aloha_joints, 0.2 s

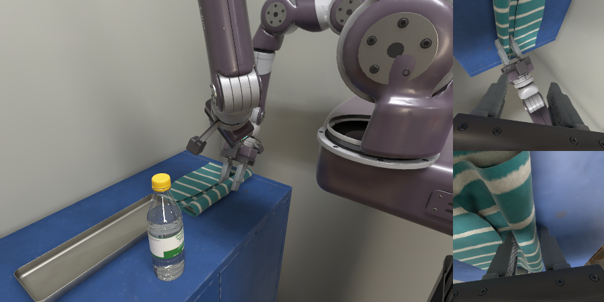R joints -8 74 5 94 -95 -30 13, 437 -26 19, -1 50 -87, -100 -2 0, 36. L joints 6 25 32 136 -46 -59 -69, 371 82 227, 53 -57 -63, 76 -1 65, 60. Torso joints 914. Base. Camera 17 538 456, 55 -72 -42, -79 -61 2
[0.102, 0.430, 0.557, 2.376, -0.806, -1.033, -1.197, 0.64, -0.134, 1.286, 0.095, 1.644, -1.654, -0.520, 0.227, 0.38, 0.914, 0.000, 0.000, 0.000]

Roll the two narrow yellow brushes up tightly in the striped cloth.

[0.158, 0.459, 0.598, 2.359, -0.892, -1.133, -1.251, 0.64, -0.135, 1.289, 0.093, 1.640, -1.660, -0.520, 0.235, 0.30, 0.914, 0.000, 0.000, 0.000]
